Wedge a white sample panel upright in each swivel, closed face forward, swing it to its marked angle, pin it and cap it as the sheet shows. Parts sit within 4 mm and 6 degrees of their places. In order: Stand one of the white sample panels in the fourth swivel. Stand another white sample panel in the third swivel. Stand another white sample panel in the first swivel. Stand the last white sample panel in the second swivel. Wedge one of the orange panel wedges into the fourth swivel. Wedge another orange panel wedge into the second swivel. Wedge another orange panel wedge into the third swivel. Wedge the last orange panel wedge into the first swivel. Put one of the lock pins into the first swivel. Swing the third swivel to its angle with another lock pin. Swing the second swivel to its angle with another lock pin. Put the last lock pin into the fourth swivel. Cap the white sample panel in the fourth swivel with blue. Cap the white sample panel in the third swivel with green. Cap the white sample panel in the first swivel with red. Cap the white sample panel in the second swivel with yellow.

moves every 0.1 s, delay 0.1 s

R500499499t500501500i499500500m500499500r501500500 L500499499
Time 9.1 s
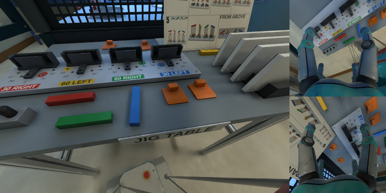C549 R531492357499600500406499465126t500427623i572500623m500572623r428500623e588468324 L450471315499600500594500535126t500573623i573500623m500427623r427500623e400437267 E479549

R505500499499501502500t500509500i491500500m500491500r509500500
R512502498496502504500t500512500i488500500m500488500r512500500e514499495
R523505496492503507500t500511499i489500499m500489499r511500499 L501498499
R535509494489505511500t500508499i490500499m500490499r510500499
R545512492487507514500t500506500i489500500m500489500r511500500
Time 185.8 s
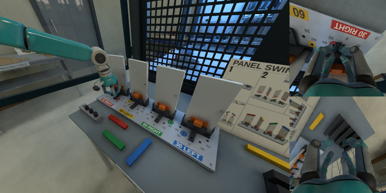C537 R598542257499600501439500421036t500476623i525500623m500525623r475500623e632484193 L452582368510599512411514456011t500511622i511500622m500488622r488500622e396499319 E525537

L507498497500487500500
L506498498500489500500
L505499498500491500500
L503499498500494500500
L502498499500496500500
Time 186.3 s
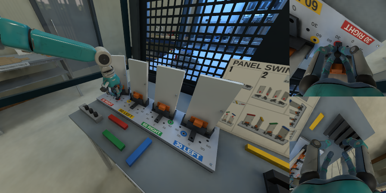C537 R598542257499600501439500421036t500476623i525500623m500525623r475500623e632484193 L455582367507599514423514438011t500511622i511500622m500488622r488500622e398501319 E525537

hold
L500499499
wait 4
L500501499
L500504499
L499506499
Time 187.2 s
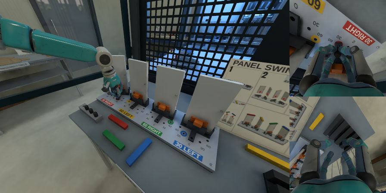C537 R598542257499600501439500421036t500476623i525500623m500525623r475500623e632484193 L456582367507599514424514437011t500511622i511500622m500488622r488500622e399501319 E525537

L499506499
L500505499
L500504499
hold
hold
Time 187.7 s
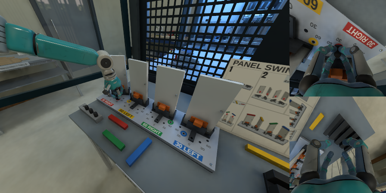C537 R598542257499600501439500421036t500476623i525500623m500525623r475500623e632484193 L456586367507599514424514437011t500511622i511500622m500487622r488500622e400503319 E525537

hold
Lt500485491i477500485m500523486r523500486
Lt500501500i499500500m500501500r501500500
Lt500501500i501500500m500499500r499500500
Lt500502500i502500500m500498500r498500500
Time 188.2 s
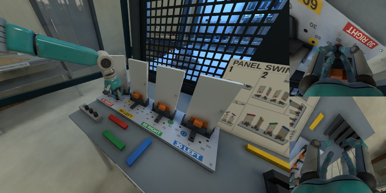C537 R598542257499600501439500421036t500476623i525500623m500525623r475500623e632484193 L456585367507599514424514437015t500514623i513500623m500486623r485500623e400503319 E525537

Lt500503499i503500499m500497499r498500499
Lt500506500i506500500m500495500r495500500
Li506500500m500495500r495500500
hold
hold
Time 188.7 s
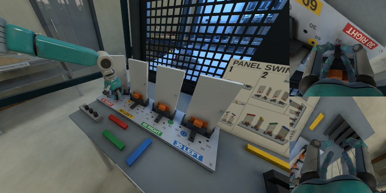C537 R598542257499600501439500421036t500476623i525500623m500525623r475500623e632484193 L456586367506599514424514437026t500520622i519500623m500480623r480500623e400503319 E525537

hold
L500495499
L500488499
L497481497500502499500t500501500
L494477493500506497500
L485479485500511497500
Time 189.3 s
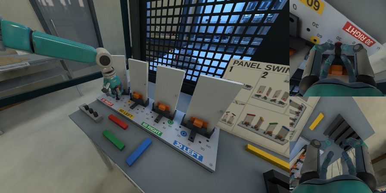C537 R598542257499600501439500421036t500476623i525500623m500525623r475500623e632484193 L455581367507599514423515437027t500520622i520500623m500479623r479500623e398501319 E525537

L474483474498516497500e465479488
L467486466497518497500e461476483
L464488462497518497500e462475480
L465489463497517498500
L467491464497516499500
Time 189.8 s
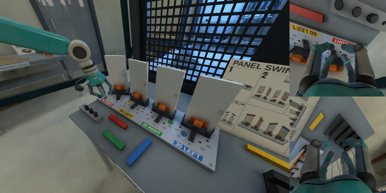C537 R598542257499600501439500421036t500476623i525500623m500525623r475500623e632484193 L440573351516598507409517463028t500521622i520500623m500479623r479500623e376487309 E525537

L473493470498514498500
L480498479499511498500
L488501488500508498500
L495503495501505498500
L499503498
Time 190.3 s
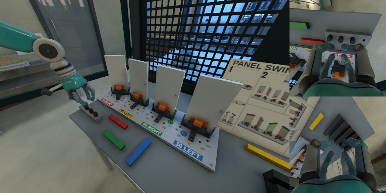C537 R598542257499600501439500421036t500476623i525500623m500525623r475500623e632484193 L429571339520598501404520483028t500521623i520500623m500479623r479500623e368480303 E525537

L500501499501501500500
hold
hold
hold
hold
L500506500
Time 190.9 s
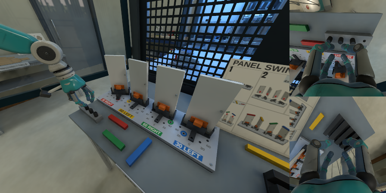C537 R598542257499600501439500421036t500476623i525500623m500525623r475500623e632484193 L429572338520598502403520484028t500521623i520500623m500479623r479500623e368480303 E525537

L500514500499500499500
L500519500
L499520500
L499519500
L500517500
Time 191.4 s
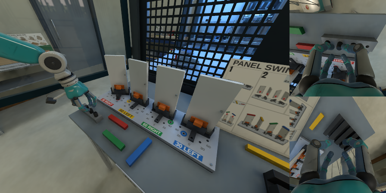C537 R598542257499600501439500421036t500476623i525500623m500525623r475500623e632484193 L429582339521598500404521484028t500521623i520500623m500479623r479500623e370487304 E525537

L500512500
L500507499
hold
hold
L500499500
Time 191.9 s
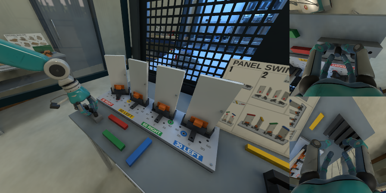C537 R598542257499600501439500421036t500476623i525500623m500525623r475500623e632484193 L429586339521598501404521484028t500520623i520500623m500479623r479500623e371490304 E525537

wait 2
Lt500500501
Lt500498501i496500500m500504500r504500500
Lt500496500
Lt500495500i496500500m500505500r505500500
Lt500495500i495500500m500505500r505500500
Lt500496500i495500500m500505500r505500500
Lt500495500i495500500m500505500r505500500
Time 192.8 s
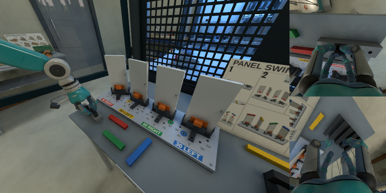C537 R598542257499600501439500421036t500476623i525500623m500525623r475500623e632484193 L429586339521598501404521484017t500515623i515500623m500485623r485500623e371490304 E525537

Lt500501500i499500500m500501500r503500500
Lt500488493i483500490m500517490r517500490
Lt500477484i468500475m500532475r531500475
Lt500470476i461500462m500539462r539500462
L500497499t500472477i462500463m500538464r538500464
L500491499t500472478i462500464m500537465r537500465
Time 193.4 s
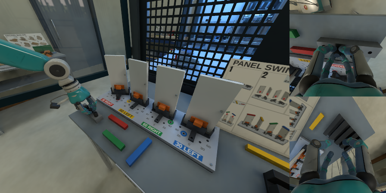C537 R598541257499600501439500421036t500476623i525500623m500525623r475500623e632484193 L429586339521598501403521484011t500512622i512500622m500488622r488500622e371490304 E525537

L500485500t500473479i462500465
L501480500500499501500
L504477499499500502500
L516477501
L531479503499501501500
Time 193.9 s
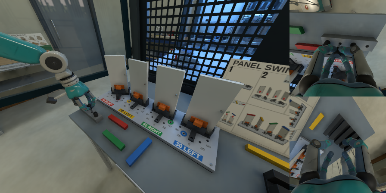C537 R598542257499600501439500421036t500476623i525500623m500525623r475500623e632484193 L430577339519598500403519484011t500512622i512500622m500488622r488500622e371485305 E525537

L545486501498501500500
L552492498498501500500
L554496494498501500500e532519521
L554498491498501500500e534518520
L554499490498501499500e537519518
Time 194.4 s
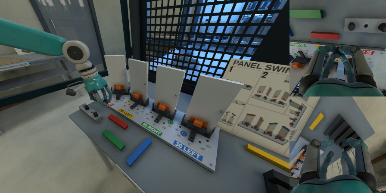C537 R598542257499600501439500421036t500476623i525500623m500525623r475500623e632484193 L453572338519598497403518485011t500512622i512500622m500488622r488500622e382492313 E525537

L553499490
L553499489500501500500
L553499488
L554498487
L553498487501499500500
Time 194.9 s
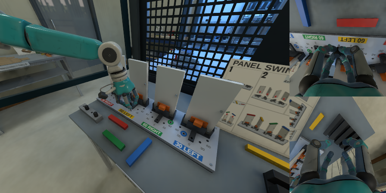C537 R598542257499600501439500421036t500476623i525500623m500525623r475500623e632484193 L485573332519598495403518486011t500512622i512500622m500488622r488500622e408503322 E525537

L550499487503499501500
L546501487503499501500
L534505490503499502500
L521509494503498503500
L509508497502498503500
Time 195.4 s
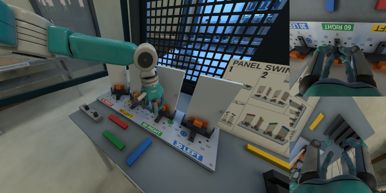C537 R598542257499600501439500421036t500476623i525500623m500525623r475500623e632484193 L508575326517599500402516485011t500512622i512500622m500488622r488500622e429508322 E525537

L503506498501499502500
hold
hold
hold
hold
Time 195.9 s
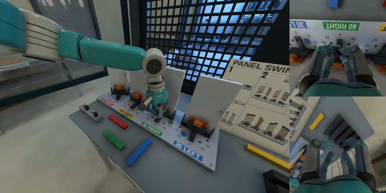C537 R598542257499600501439500421036t500476623i525500623m500525623r475500623e632484193 L510577326514599502402514484011t500512622i512500622m500488622r488500622e431509322 E525537

hold
L499503500
L498507500499501500500
L498508499
L499507499500500500500
L500505500
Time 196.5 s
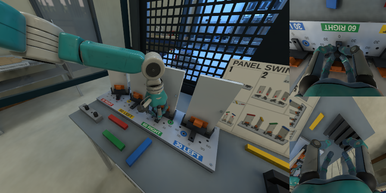C537 R598542257499600501439500421036t500476623i525500623m500525623r475500623e632484193 L509581326514599501402514484011t500512622i512500622m500488622r488500622e431511321 E525537

L500503500
L500502499500498500500
L501500498500496500500
L502499497500494500500
L504498496500491500500
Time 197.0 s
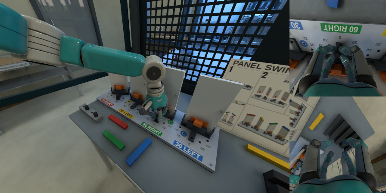C537 R598542257499600501439500421036t500476623i525500623m500525623r475500623e632484193 L510582326514599502403514479011t500512622i512500622m500488622r488500622e432512320 E525537

L506498495500488500500
L507499495500486500500e507502499
L507499495500485500500
L507498496500485500500
L508498496500485500500
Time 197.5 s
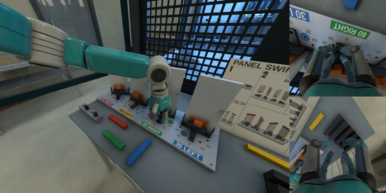C537 R598541257499600501439500421036t500476623i525500623m500525623r475500623e632484193 L513582324513599505412514455011t500512622i512500622m500488622r488500622e436513319 E525537

L508498496500485500500m501537466r537500464
L508499497500484500500
L508499497499484500500
L508499498499485500500
L508498499500485500500
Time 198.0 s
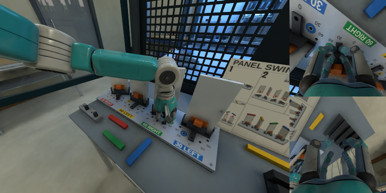C537 R598541257499600501439500421036t500476623i525500623m500525623r475500623e632484193 L518582323511599508428514432011t500512622i512500622m500488622r488500622e441516316 E525537

L509498499500485499500
L509499499500485499500
L508499500500485500500
L508498500500485500500
L508498500500486500500
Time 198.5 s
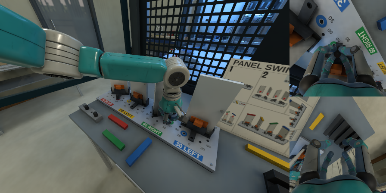C537 R598541257499600501439500421036t500476623i525500623m500525623r475500623e632484193 L522582323509599511451514414011t500512622i512500622m500488622r488500622e446518313 E525537

L507498501500487500500
L505498501500490500500
L504498500500493500500
L503498500500496500500
L501498500500498500500
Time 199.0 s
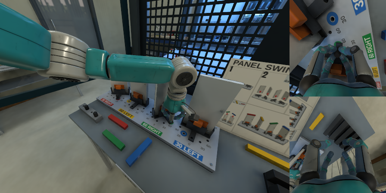C537 R598541257499600501439500421036t500476623i525500623m500525623r475500623e632484193 L525582324507599513466514407011t500512622i512500622m500488622r488500622e450518312 E525537

L500498499
hold
hold
L500499499
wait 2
L500501499500499499500
L500503499
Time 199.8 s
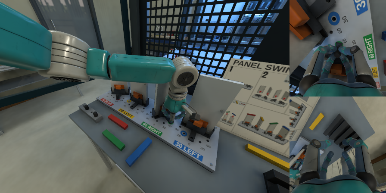C537 R598541257499600501439500421036t500476623i525500623m500525623r475500623e632484193 L525582324506599513466514407011t500512622i512500622m500488622r488500622e450518312 E525537

L500505499500499500500
L500506499
L500506499
L500504499
L500502499
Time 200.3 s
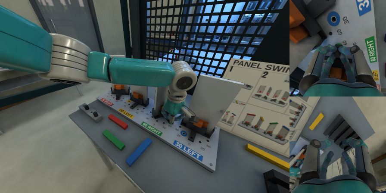C537 R598541257499600501439500421036t500476623i525500623m500525623r475500623e632484193 L525585324507599513468514406011t500512622i512500622m500488622r488500622e451520310 E525537

hold
hold
Lt500479486i469500475m501531477r531500475
Lt500492496i488500494m500512494r512500494
Lt500501500i501500500m500499500r499500500
Lt500502500i502500500m500498500r498500500
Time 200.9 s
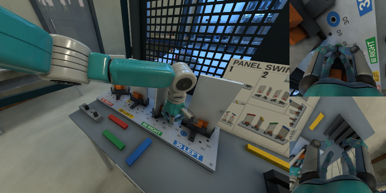C537 R598541257499600501439500421036t500476623i525500623m500525623r475500623e632484193 L525585324507599513468514407012t500513622i513500622m500487622r487500622e451520310 E525537

Lt500503500i503500500m500497500r498500500
Lt500503500i503500500m500497500r497500500
Lt500503500i503500500
Lt500501500
Lt500502500i503500500m500498500r497500500
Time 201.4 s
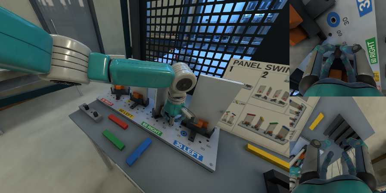C537 R598541257499600501439500421036t500476623i525500623m500525623r475500623e632484193 L525586324507599513468514406021t500517622i517500622m500483623r483500623e451520310 E525537

Lm500497500r497500500
L500497500t500503501i503500501
L499491499
L498484498500501500500m500499501r499500501
L496477495502505500500
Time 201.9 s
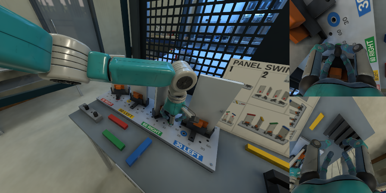C537 R598541257499600501439500421036t500476623i525500623m500525623r475500623e632484193 L525582324507599513467514407027t500520623i520500623m500480623r480500623e450519311 E525537

L491473491504510500500r499500500e487489512
L477478483503516502500
L462487476500520506500
L451493479498522507500
L447495488498523507500
